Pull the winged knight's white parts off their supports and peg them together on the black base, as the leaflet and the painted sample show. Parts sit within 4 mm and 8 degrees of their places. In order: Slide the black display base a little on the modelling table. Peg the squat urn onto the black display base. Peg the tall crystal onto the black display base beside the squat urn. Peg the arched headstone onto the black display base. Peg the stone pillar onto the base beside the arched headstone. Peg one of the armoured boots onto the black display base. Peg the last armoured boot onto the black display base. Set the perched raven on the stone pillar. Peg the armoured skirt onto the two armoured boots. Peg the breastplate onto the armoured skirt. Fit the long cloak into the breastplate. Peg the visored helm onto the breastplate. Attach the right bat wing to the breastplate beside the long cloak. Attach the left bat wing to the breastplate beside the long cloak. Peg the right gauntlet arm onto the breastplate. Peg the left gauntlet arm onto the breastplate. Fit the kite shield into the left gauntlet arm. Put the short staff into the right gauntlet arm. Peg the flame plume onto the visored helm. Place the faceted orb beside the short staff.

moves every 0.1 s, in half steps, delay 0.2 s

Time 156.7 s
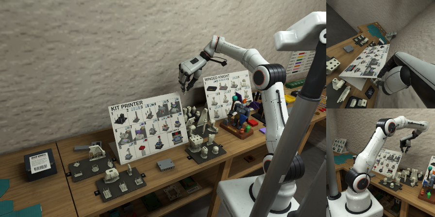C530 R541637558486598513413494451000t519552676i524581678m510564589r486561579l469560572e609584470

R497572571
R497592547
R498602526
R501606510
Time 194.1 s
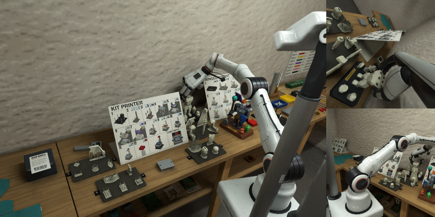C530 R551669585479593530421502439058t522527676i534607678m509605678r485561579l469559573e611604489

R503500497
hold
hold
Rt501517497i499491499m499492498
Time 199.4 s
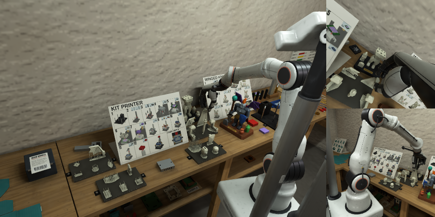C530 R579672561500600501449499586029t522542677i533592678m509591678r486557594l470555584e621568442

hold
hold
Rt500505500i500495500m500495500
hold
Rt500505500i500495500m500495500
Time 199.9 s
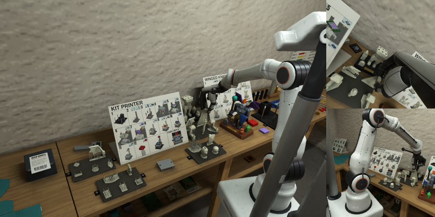C530 R579674561500600501449499586028t522542677i533591678m509591678r486557594l470555584e621568442

Rt500504500i500495500m500495500
Rt499500500i500499500m500499500
Rt500508497i499496498m500497498r500500499l500500499
Rt501516495i499493497m499494497r500500496l500500496
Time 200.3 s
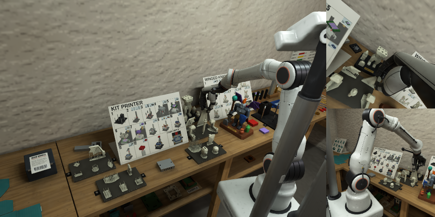C530 R579674561500600501449499586019t522546677i534586678m509586678r486557594l470555584e621568442

Rt502522492i498489496m499490495l501501496
Rt502521493r500500496l501501496
Rr500500496l501501496
Rr500500496
Rr500501496l500501497
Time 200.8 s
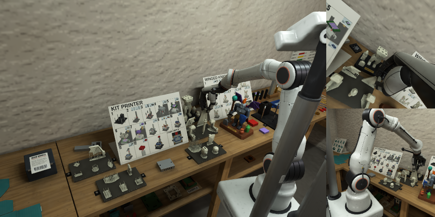C530 R579674561500600501449499586015t521549676i533585678m509585677r486557588l470556579e621568442

Rr500501496l500501497
R502490499
R502476499m500491497r499501497l500501497
R502462499
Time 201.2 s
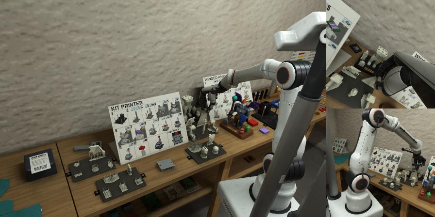C530 R579674561500600501449499586015t521549676i533585678m509584677r486558583l470558575e621568442

R501458497r499502498l500501498
R501470497
R501484497t502516495i499491497m499493497r500502498l500501499
Rt501512497i499492498m500495498r500502498
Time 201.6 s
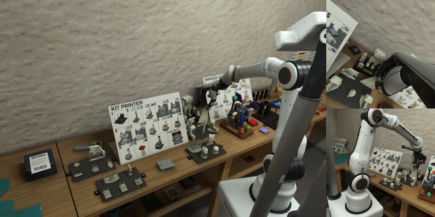C530 R579666561500600502449499586013t522550676i533585678m509584677r486559580l469559573e622567439

Rm500495498
R502498499
R498488501
R495470504
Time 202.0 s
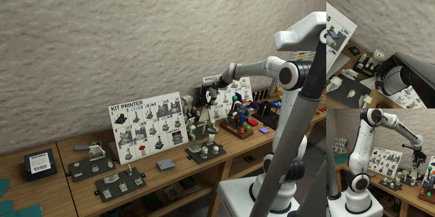C530 R579666561500600501449499586014t521550676i534585678m509584677r486561579l469560572e622567439

R484450514503498501500
R471434527504496501500
R461428534504494501500
R455426541507492502500
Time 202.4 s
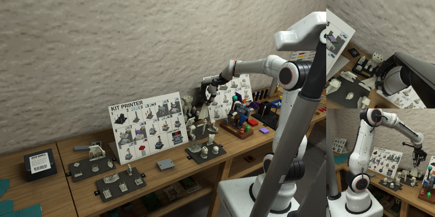C530 R575656564500600503448498585014t521550676i534585678m509584677r486561579l469560572e621567440

R452426546508492504500t502515495i498492497m500494497
R452426546508492504500t502517494i498491497m500493497
R450428546510492503500t502519493i498490496
R447430548510492503500m499492497
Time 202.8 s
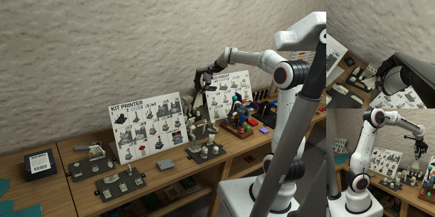C530 R566642573499600507444494582013t522550676i534585678m509584677r486561579l469560572e618570447

R444444553510494503500
R439468557510494503500t502518494
R449508549508494504500
R468556530508494504500
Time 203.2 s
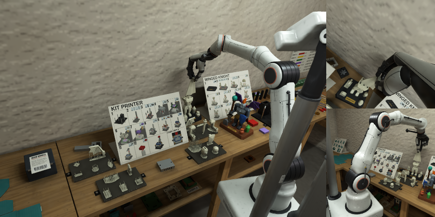C530 R552629586497599513439488578013t522551676i534585677m508584677r486561579l469560572e613575458

R489588510
R501598497
R506592494
R508580491
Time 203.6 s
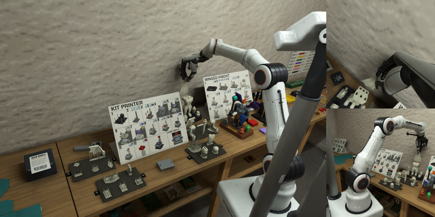C530 R547642591496599515437486576013t522551676i534585677m508584677r486561579l469560572e611578462

R508562491
R506542494
R505522496
R503508497
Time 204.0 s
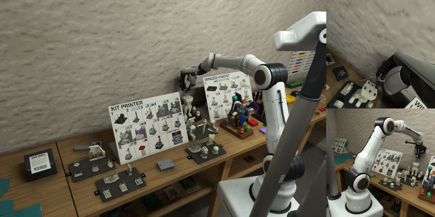C530 R548659590495599516437485576013t522551676i534585677m508584677r486561579l469560572e611578462

hold
hold
hold
R502498499
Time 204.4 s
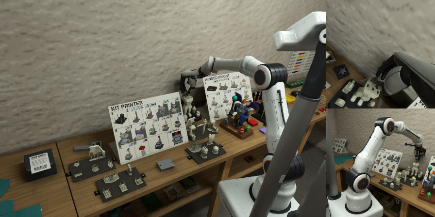C530 R548661590495599516437485576013t522551676i534585677m508584677r486561579l469560572e611578463

R502502499
hold
R502502499
R501500497502500499500
R501500497
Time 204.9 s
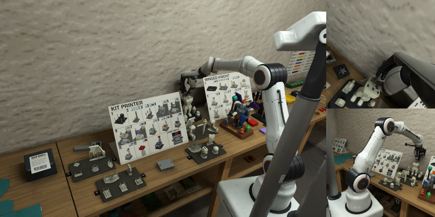C530 R548661590495599516437485576013t522551676i534585677m508584677r486561579l469560572e610578463

R501500497
hold
hold
R502500499
